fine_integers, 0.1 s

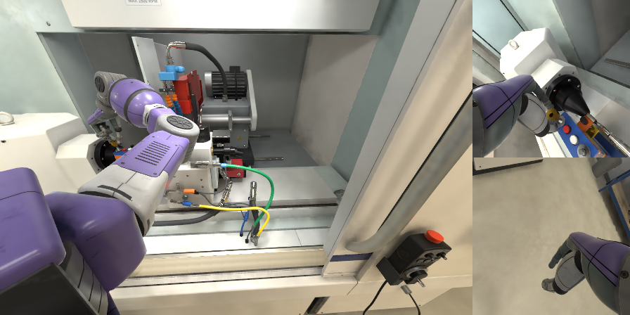R 60 -372 640, -48 4 -88, 68 -62 -39, 13, tips 14 27 125, 15 67 125, 6 43 74, -10 40 66. L 231 747 1199, 0 0 -100, 43 -90 0, 11, tips 14 -29 124, 15 -65 125, 7 -45 62, -10 -43 56. Base. Head 37 31. Camera 77 54 1455, 68 52 -52, 60 -80 0
5955,-37210,63968,-25512,-12139,6217,1310,1439,2698,12461,1507,6667,12545,620,4349,7417,-980,4016,6563,23067,74729,119901,30621,6875,-47,1089,1413,-2943,12394,1498,-6527,12471,657,-4537,6249,-997,-4330,5554,0,0,0,6493,5487

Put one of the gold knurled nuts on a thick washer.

5953,-37209,63967,-25511,-12138,6217,1281,1453,2754,12413,1492,6578,12490,634,4322,7402,-978,4016,6572,23129,74650,119850,30625,6871,-49,0,1506,-4226,12018,1664,-5300,12125,657,-4540,6242,-996,-4338,5557,0,1,0,6488,5488
